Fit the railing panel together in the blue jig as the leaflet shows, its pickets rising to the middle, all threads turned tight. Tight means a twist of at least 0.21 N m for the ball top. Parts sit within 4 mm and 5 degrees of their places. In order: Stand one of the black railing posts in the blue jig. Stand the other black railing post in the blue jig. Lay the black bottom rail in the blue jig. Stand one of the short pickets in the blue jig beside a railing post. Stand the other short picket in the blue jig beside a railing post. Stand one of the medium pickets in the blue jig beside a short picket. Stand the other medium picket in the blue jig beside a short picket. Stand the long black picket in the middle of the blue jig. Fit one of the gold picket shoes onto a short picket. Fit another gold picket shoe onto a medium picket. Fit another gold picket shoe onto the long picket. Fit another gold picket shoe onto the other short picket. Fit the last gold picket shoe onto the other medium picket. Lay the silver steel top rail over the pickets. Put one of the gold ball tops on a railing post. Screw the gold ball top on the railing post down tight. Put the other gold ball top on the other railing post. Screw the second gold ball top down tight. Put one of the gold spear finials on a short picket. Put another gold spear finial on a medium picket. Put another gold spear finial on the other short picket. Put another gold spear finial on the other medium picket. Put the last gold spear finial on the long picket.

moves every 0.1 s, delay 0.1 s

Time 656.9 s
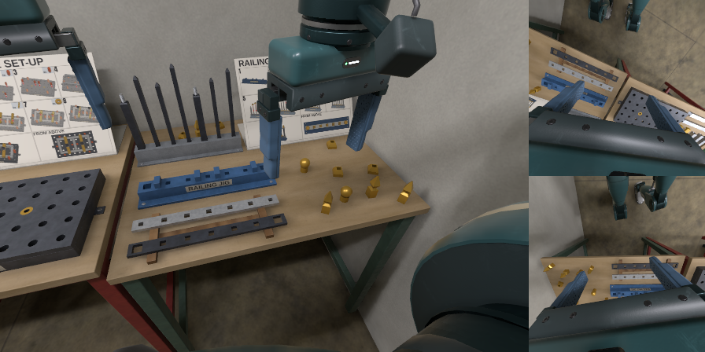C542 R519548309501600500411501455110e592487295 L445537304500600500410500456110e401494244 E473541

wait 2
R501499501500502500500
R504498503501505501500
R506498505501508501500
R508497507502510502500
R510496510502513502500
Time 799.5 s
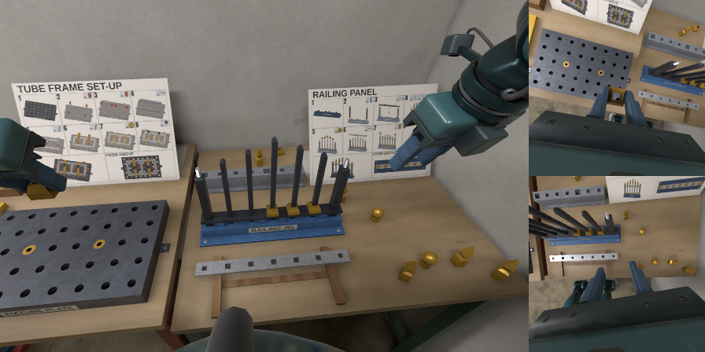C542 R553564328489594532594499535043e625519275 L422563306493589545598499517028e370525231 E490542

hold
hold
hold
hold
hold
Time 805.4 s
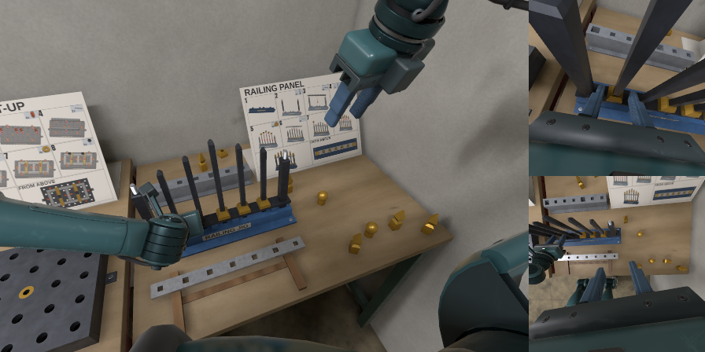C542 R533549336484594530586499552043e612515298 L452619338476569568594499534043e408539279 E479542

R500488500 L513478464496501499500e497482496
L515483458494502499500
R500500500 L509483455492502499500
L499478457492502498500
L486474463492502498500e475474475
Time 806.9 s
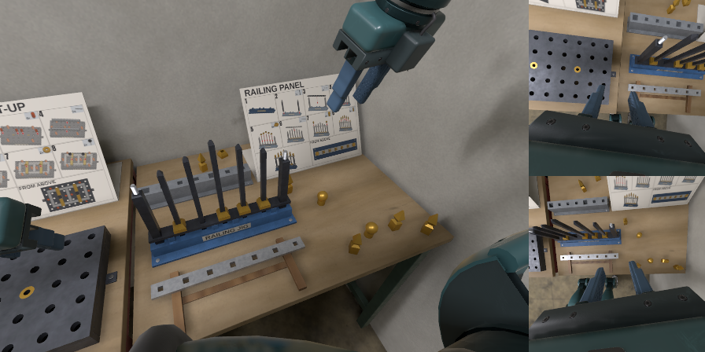C542 R533544336484594530586499552043e611512297 L423575294491591541598500521043e375515222 E479542

L468473485494502499500e496512468
L474479488495502499500e498509479
L481486492496501499500
L490493496
hold
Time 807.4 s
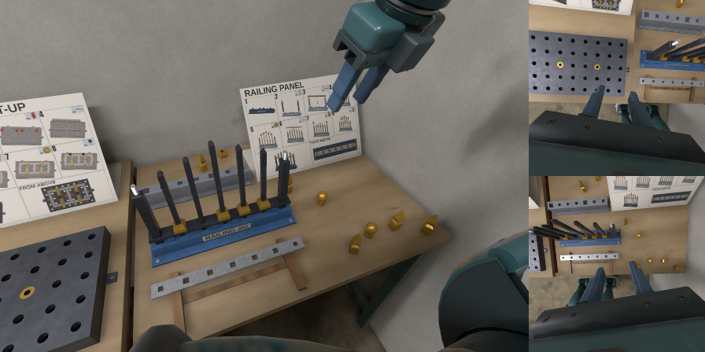C542 R533545336484594530586498552043e611512297 L410564288495594534598499518043e373521206 E479542

hold
hold
B500499502
B498497508
B496493517
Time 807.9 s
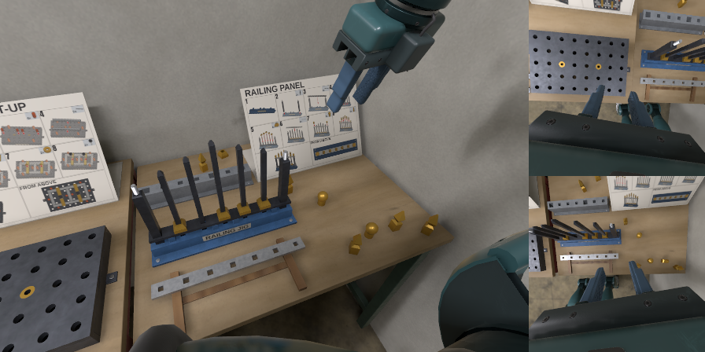C542 R533545336484594530586498551043e612512297 L409564288494594534598500518043e373522206 E479542

B494489526
B493486535
B491483543
B490479551
B488476558
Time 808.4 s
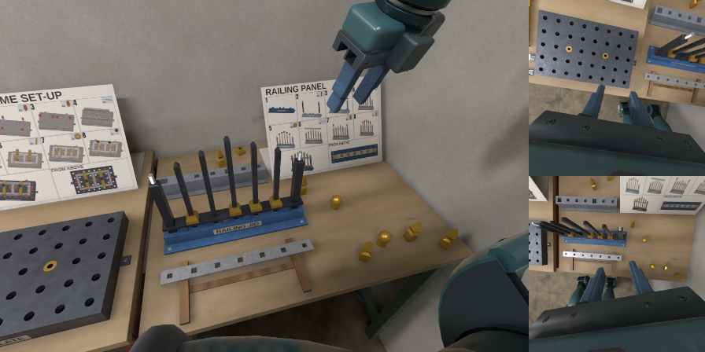C542 R533545336484594530586498551043e612512295 L410564288494594534598500518043e372522209 E479542

B487474564
B486472569
B486470574
B485468578
B485467581
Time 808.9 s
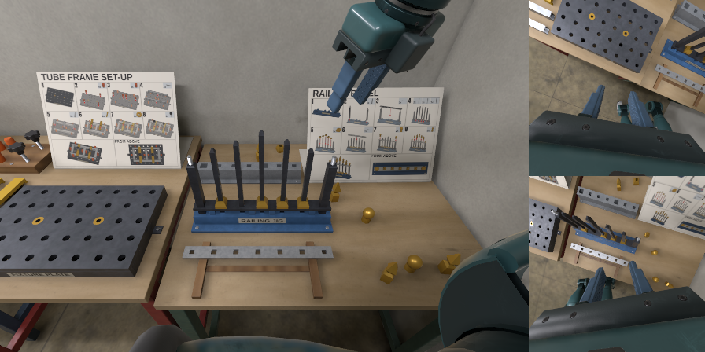C542 R533545336484594530586498551043e612512294 L409564288494594534598500518043e371522210 E479542

B484466582
B484466582
B484466582
B485467581
B485467579
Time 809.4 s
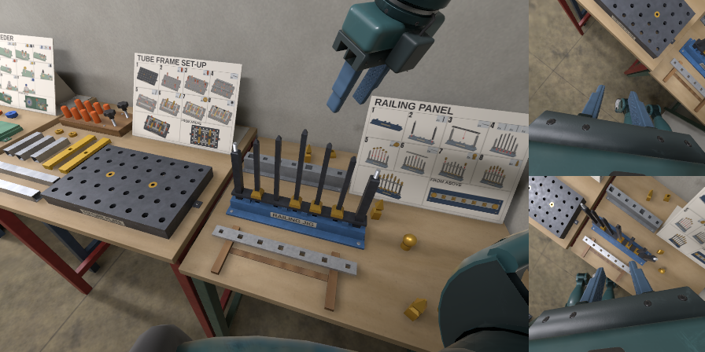C542 R533545336484594530586498551043e612512294 L409564288494594534598500518043e370522210 E479542

B486469575
B486471571
B487473566
B488476560
B489479553
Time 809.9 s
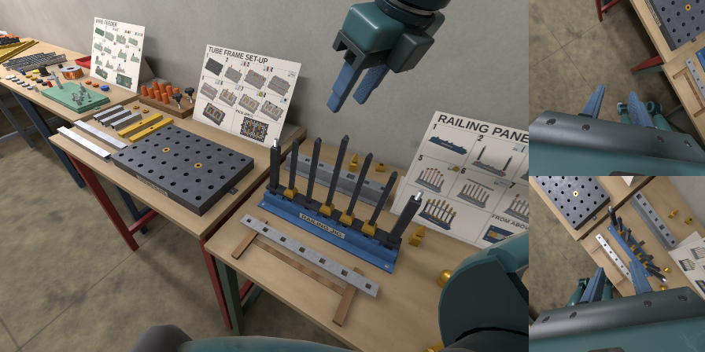C542 R533545336484594530586498551043e612512295 L409564288494594534598500518043e371522209 E479542

B491482545
B492485538
B494488529
B496492520
B498495511
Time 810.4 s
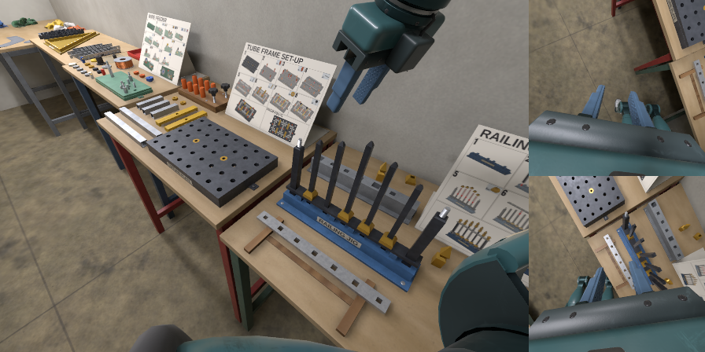C542 R533545336484594530586498551043e611512296 L409564288494594534598500518043e372522207 E479542

hold
hold
hold
hold
R510495508499504500517
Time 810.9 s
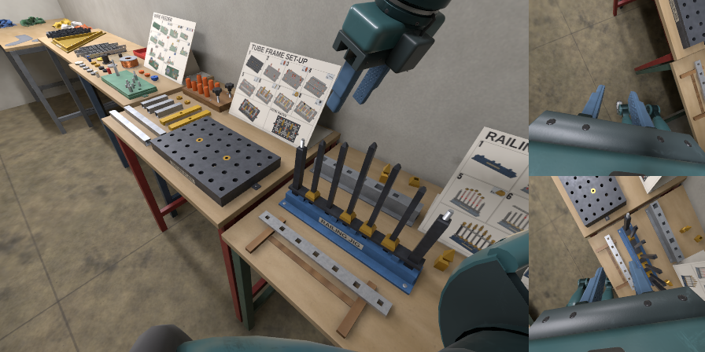C542 R533545336484594530586498552043e611512297 L409564288494594534598500518043e373522206 E479542

R521492517499509499500
R531503524499515499500
R537519526500518499500
R538530525500518499500
R537535523500516499500
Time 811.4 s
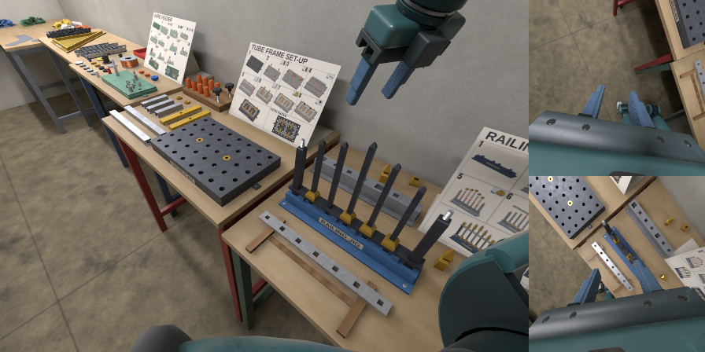C542 R547548347492594532595498531060e615517296 L409564288494594534598500518043e373522206 E479542

R536537523500515499500
R535538522500515498500
R535537522500515498500
R535537522501515499500
R535537522501514499500
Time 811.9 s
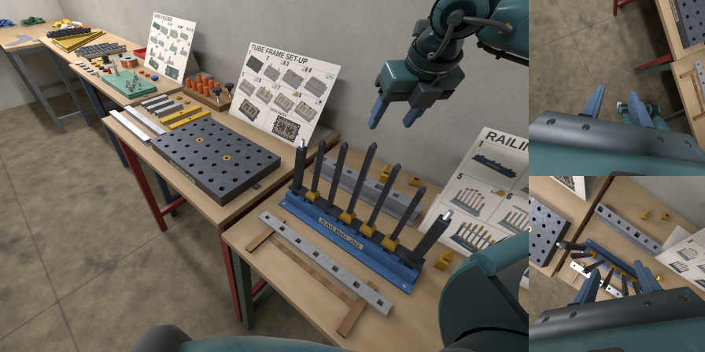C542 R566568359503595532600496503060e620529293 L409564288494594534598500518043e373522206 E479542

R535537522500514499500
R535537522501515499500
R535537522502515499500
R535536522502515499500
R535536522503514499500e499507505
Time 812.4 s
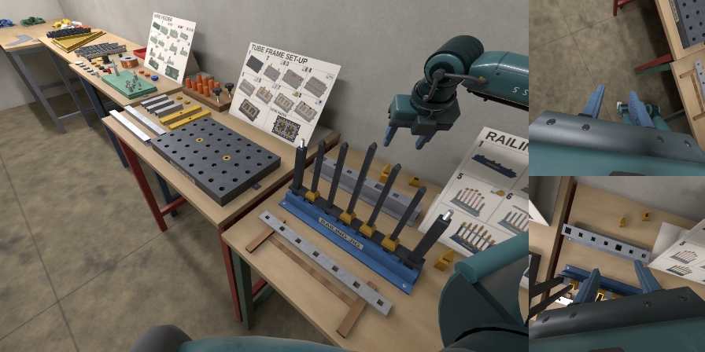C542 R585588371513594532597495476060e622536292 L409564288494594534598500518043e373522206 E479542

R535536522504514499500e497508507
R535537522504515499500
R534536523504514499500
R534536523504514499500
R534536522504514499500
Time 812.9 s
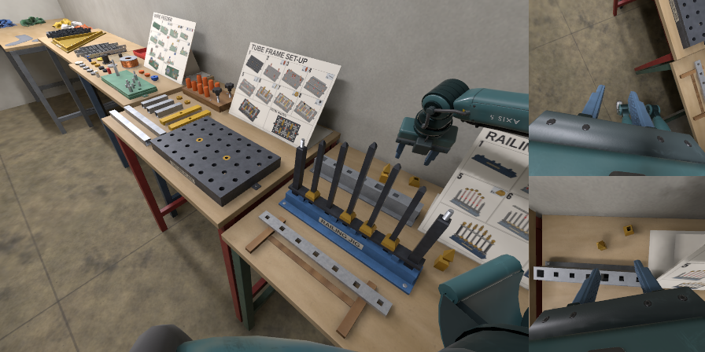C542 R604608382523592532587495451060e619538296 L409564288494594534598500518043e373522206 E479542

R534536522504514499500
R533536522504514500500
R530533521504513500500
R524526517503511499500
R516519513502508500500
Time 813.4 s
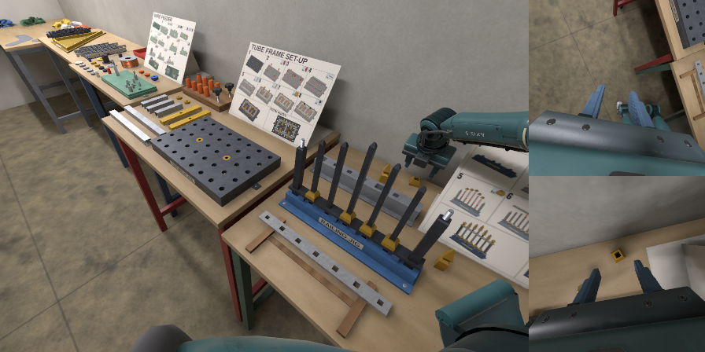C542 R622627393532590531572498431060e609542308 L409564288494594534598500518043e373522206 E479542

R507509507502504500500
hold
R500500500
hold
R500502501
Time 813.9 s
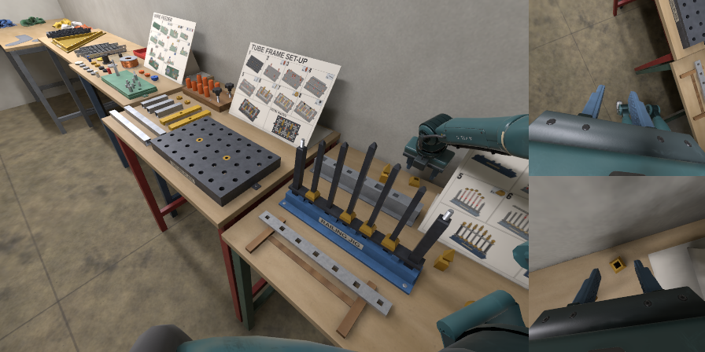C542 R625631396534589531568499427060e604546313 L409564288494594534598500518043e373522206 E479542

R501509502
R502517504499500500500
R503521505
R503522505
R504520503
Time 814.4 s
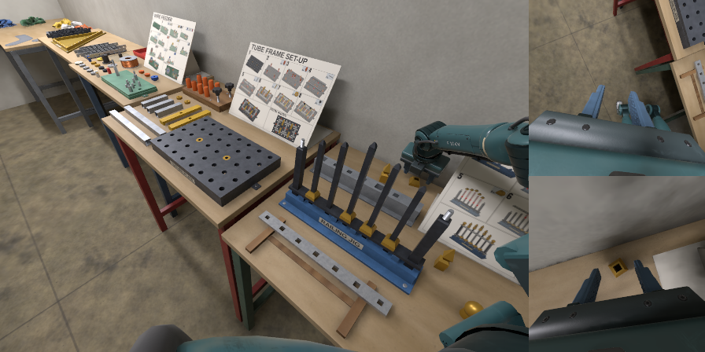C542 R627638397534589530568498427060e600551315 L409564288494594534598500518043e373522206 E479542

R503516503
R502509502
hold
hold
R500500500500500500460
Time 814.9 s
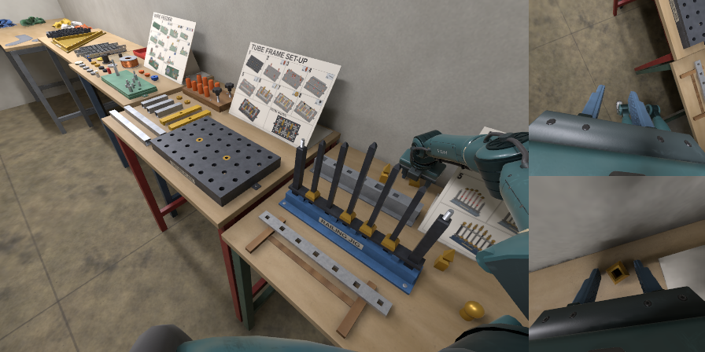C542 R627644398534589530568498427060e595559317 L409564288494594534598500518043e373522206 E479542

R500500500500500500460
R499500500500500501460
R500500500500500500460
R500500499500500500463
hold
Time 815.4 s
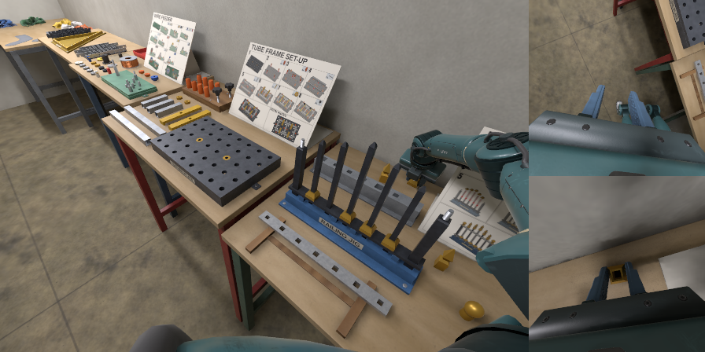C542 R627644398534589530568498427029e595559317 L409564288494594534598500518043e373522206 E479542

hold
R501500500
hold
hold
hold
R500487500
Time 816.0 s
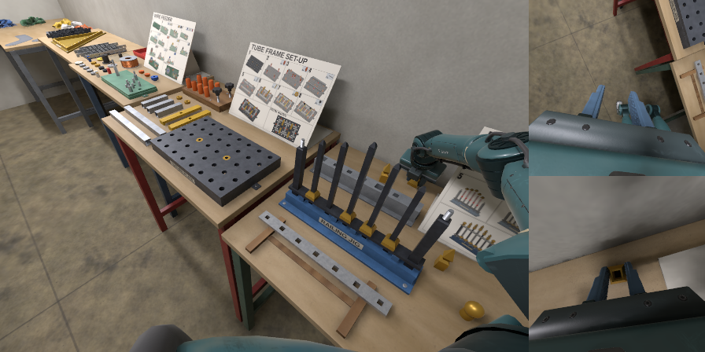C542 R628644398534589530568498427029e595558317 L409564288494594534598500518043e373522206 E479542

R498474500
R494465497
R486465493
R476466488500499500500
R466467483e523481481
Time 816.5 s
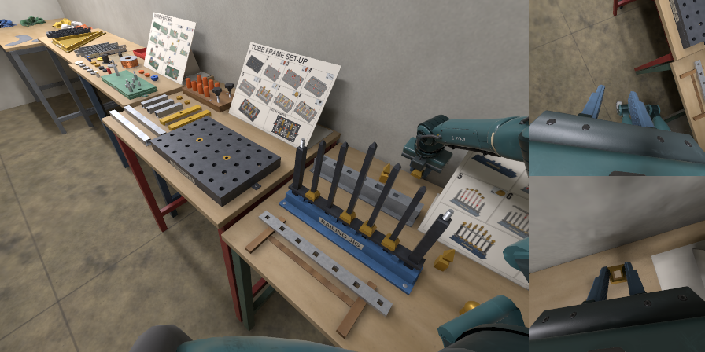C542 R625631397534589530568499427029e603547313 L409564288494594534598500518043e373522206 E479542

R461466481e521487480
R461465482500499500500
R461466482
R460466481499499500500
R461467481499499500500
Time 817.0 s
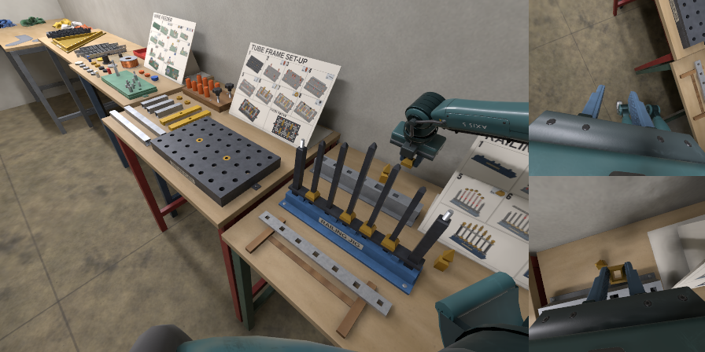C542 R605612388534589532570499428029e613539304 L409564288494594534598500518043e373522206 E479542

R460467481
R461467481
R460466481499499500500
R460466481e494489506
R460467481499499500500e492485507
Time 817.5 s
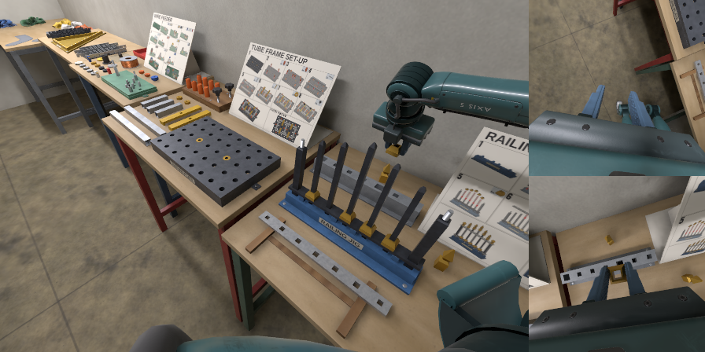C542 R584594377533588532571499429029e614536302 L409564288494594534598500518043e373522206 E479542

R460467481
R460466481500499500500
R460466481500498501500e485480511
R460468481
R459472480499499500500
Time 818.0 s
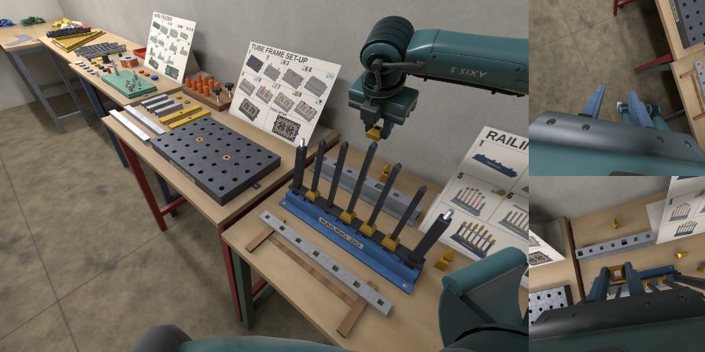C542 R564575367533588534572500431029e609527307 L409564288494594534598500518043e373521206 E479542

R461481481
R473498487500499500500
R485512493
R495513498
hold
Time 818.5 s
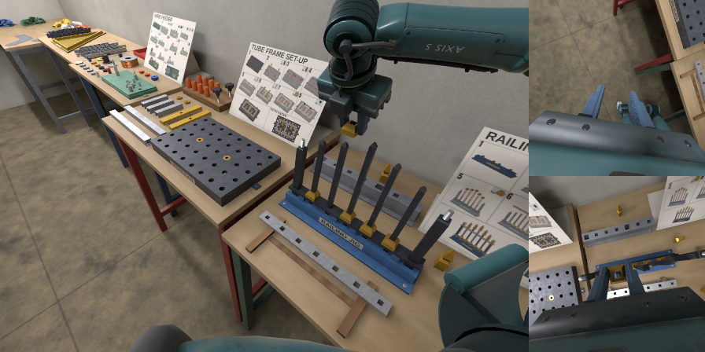C542 R547570359532588534573500432029e600522313 L410564288494594534598500518043e373522206 E479542

R500500500
hold
hold
hold
R501507502500499500509
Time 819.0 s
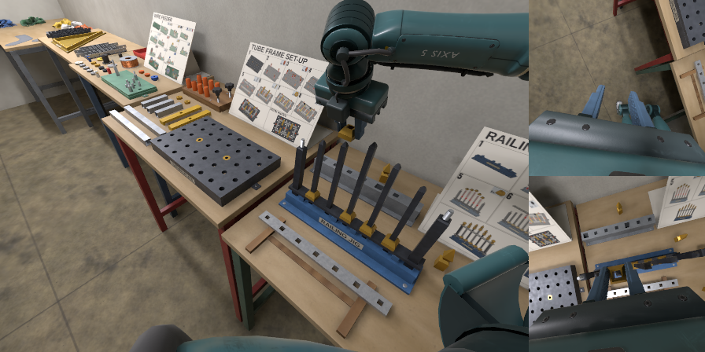C542 R547571359532589534573500432029e600522313 L409564288494594534598500518043e373522206 E479542

R502513503499499500500
R501516502
R500516501
R500521500501500500500
R500525500502500499500
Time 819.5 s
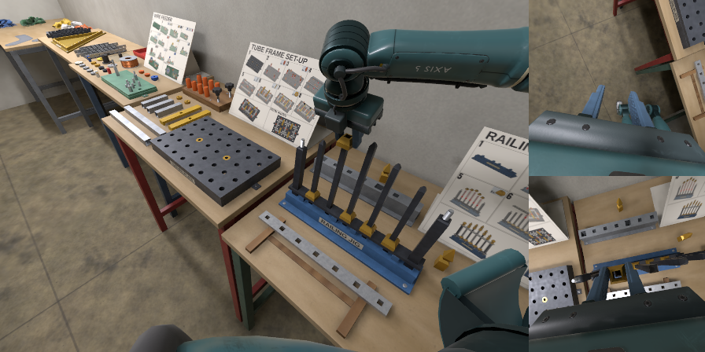C542 R547578360532589534574499432030e600524314 L409564288494594534598500518043e373522206 E479542

R500521500506500495500
R500515499510500490500e489499508
R499513499513500488500
R499513500513500488500
R500516500510500490500
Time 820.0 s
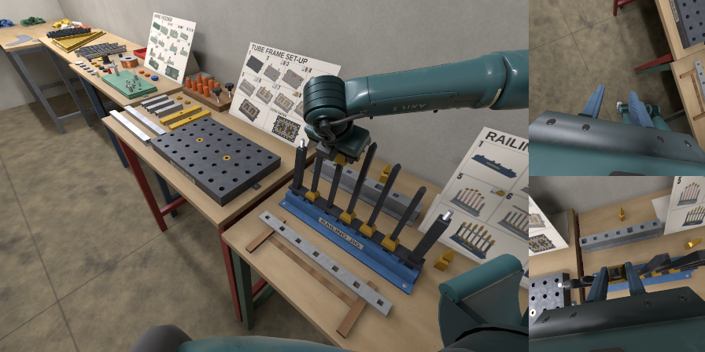C542 R547588359543577547574500433030e596526317 L409564288494594534598500518043e373522206 E479542

R500518500507500492500
R500524500504500496500
R500529500
R501532499
R500532499e490511506
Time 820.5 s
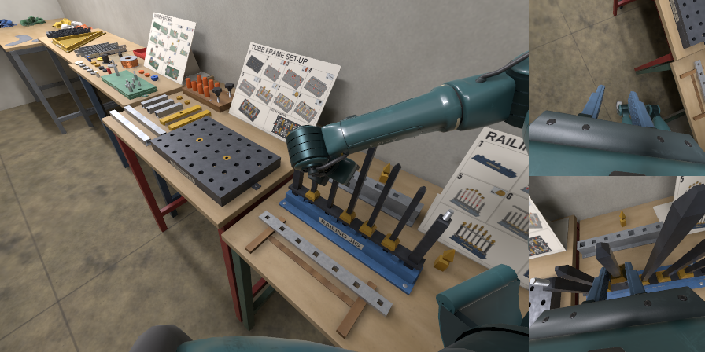C542 R547600359549568554574500433029e589531322 L409564288494594534598500518043e373522206 E479542

R500532500
R500532500
R500533500
R500531500
R499528500
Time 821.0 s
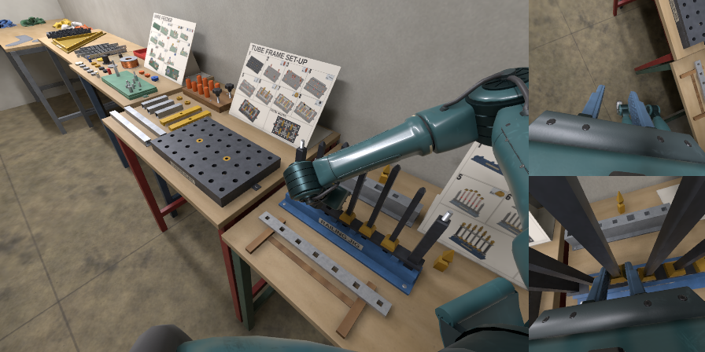C542 R547619359549568554574500433029e584540325 L409565288494594534598500518043e373522206 E479542

R500523499
R500514499
hold
hold
hold
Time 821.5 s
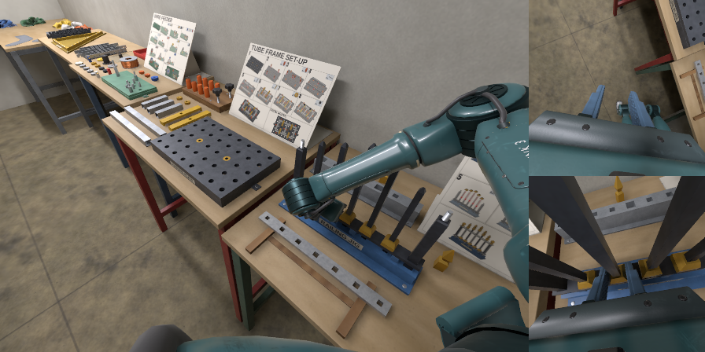C542 R547627359549569554574500433029e581545326 L409565288494594534598500518043e373522206 E479542

hold
R500500500500500500514
hold
hold
hold
R499498500
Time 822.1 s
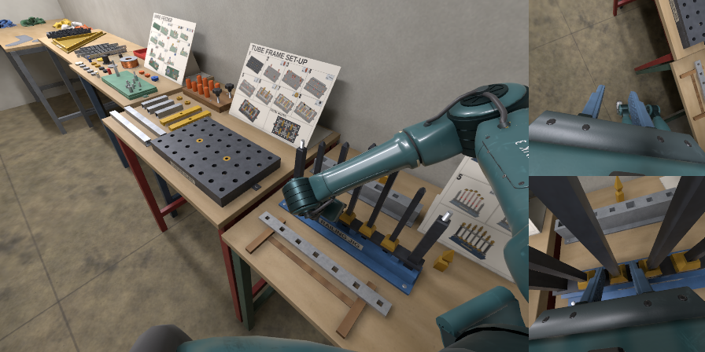C542 R547627359549569554574500433043e582545326 L409565288494594534598500518043e373522206 E479542

R496487496
R492476492e499487501
R491473491e499485500
R492477493e499488500
R496486496
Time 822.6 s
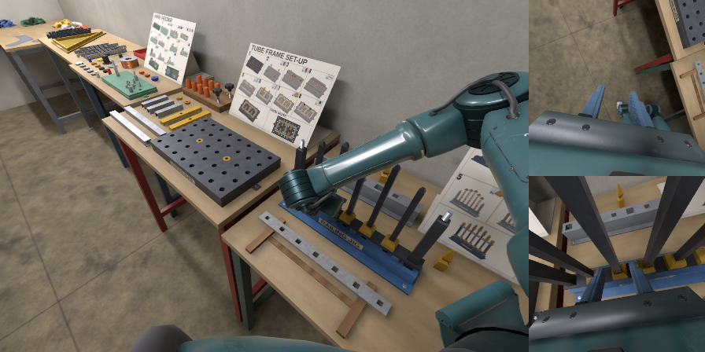C542 R544618356549569554574500433043e582541326 L409564288494594534598500518043e373522206 E479542

hold
hold
hold
hold
hold
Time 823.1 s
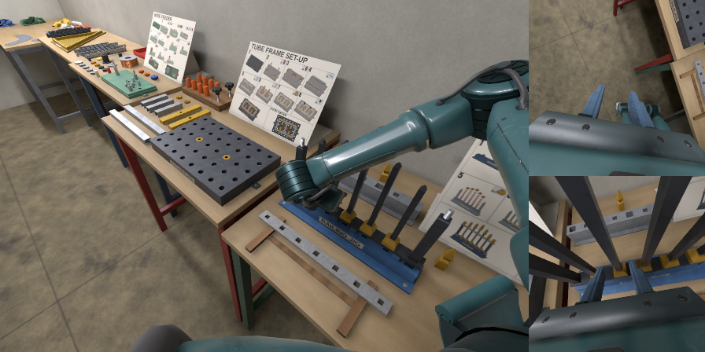C542 R543614355549569554574500433043e582538326 L409563288494594534598500518043e373521206 E479542

B499502500
B496509500
B492517500
B489524500
B487528500
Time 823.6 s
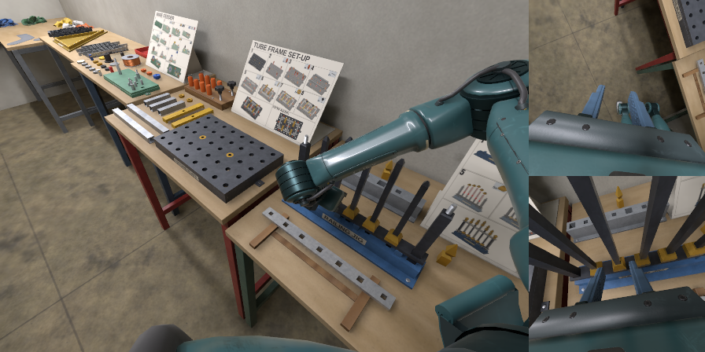C542 R543614355549569554574500433043e582538327 L409563288494594534598500518043e374521207 E479542

B487528500
B490523500
B493515500
B497507499
B502503494
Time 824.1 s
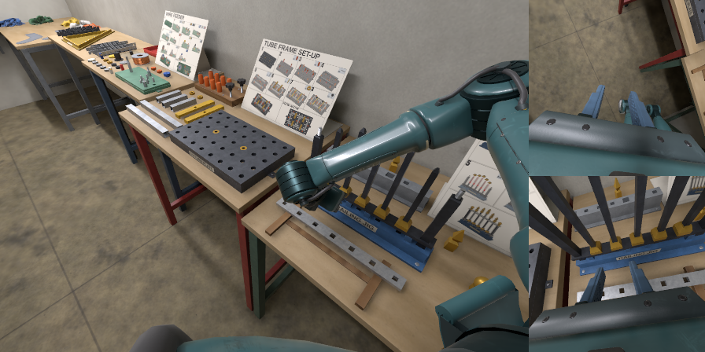C542 R544614355549569554574500433043e582538326 L410563288494594534598500518043e374521206 E479542

B508506484
B513512472
R499500500500500499500 B517518461
B521523451
B525526442
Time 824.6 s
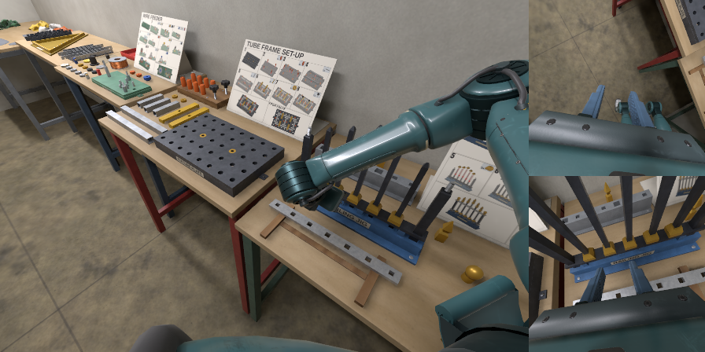C542 R543614355549568554574500433043e581538327 L409563288494594534598500518043e375521203 E479542

B529529435
B532531428
B533533424
B534534422
B535534421
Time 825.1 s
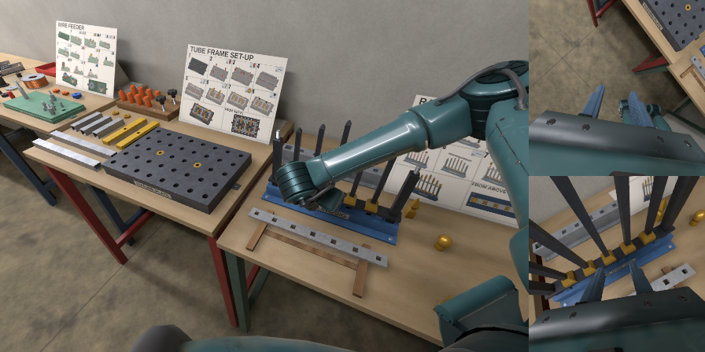C542 R543614355549568554574499433043e581538327 L409563288494594534598500518043e376521201 E479542

B535534422
B534532426
B531530430
B528528436
B525525443
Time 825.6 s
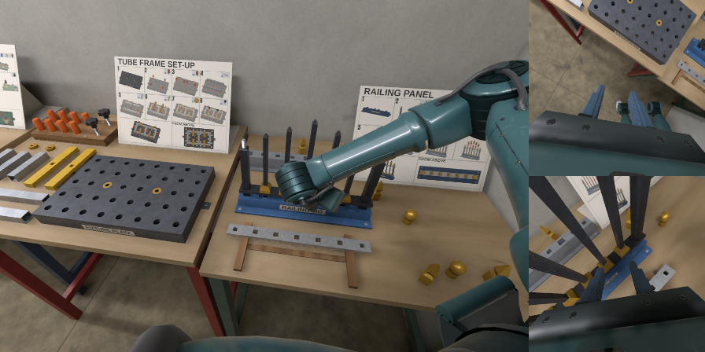C542 R543614355549568554574499433043e581538327 L410563288494594534598500518043e376521202 E479542

B521521453
B516516463
B511511474
B506507485
hold
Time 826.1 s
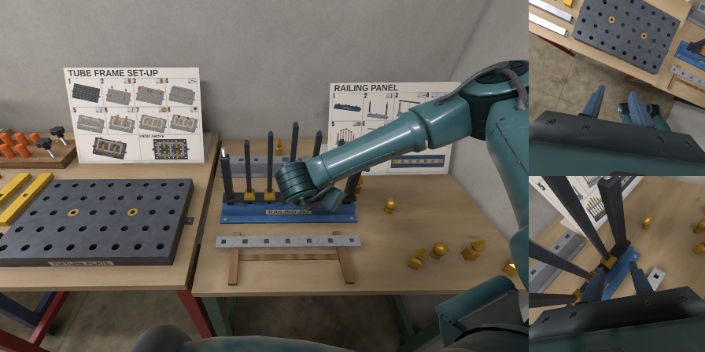C542 R543614355549568554574499433043e581538326 L410563288494594534598500518043e374521205 E479542

hold
hold
hold
hold
hold
hold
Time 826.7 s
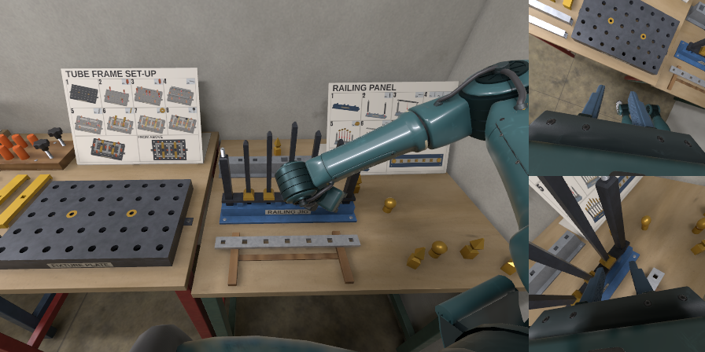C542 R543614355549568554574499433043e581538326 L409563288494594534598500518043e373521206 E479542

R497502499496494499511
R494504497491487499500
R491506495487482498500
R489507494484478497500
R488508493482476497500
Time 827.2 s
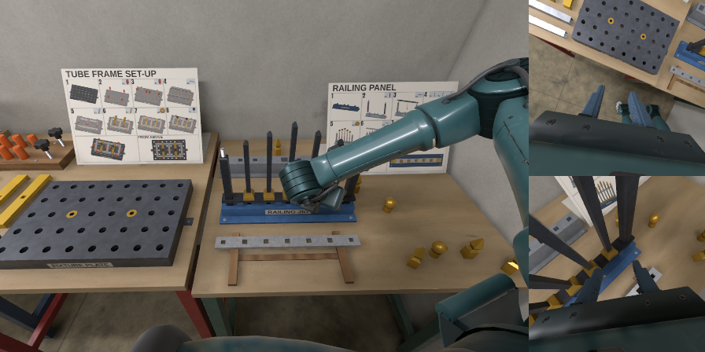C542 R540616353540575553586489450054e583537325 L409563288494594534598500518043e373521206 E479542

R489507493482476498500e514502494
R489507493482475498500
R489508493483475498500
R488507493486474499500
R488506493489472500500
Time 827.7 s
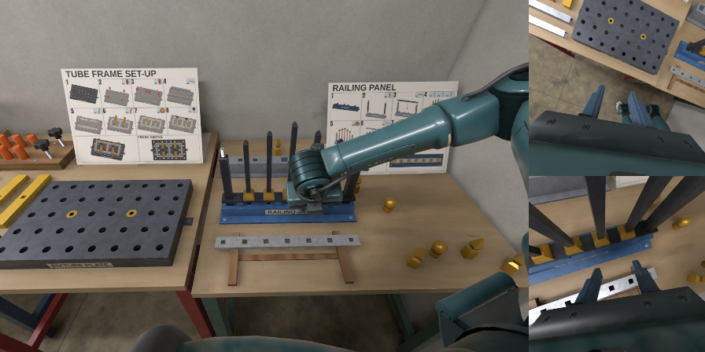C542 R534620350523589540597475499054e588536323 L409563288494594534598500518043e373521206 E479542

R488506493490471501500e509497495
R488507493490472502500
R488507492490471502500e511506494
R489506492490471502500
R489506492491471502500
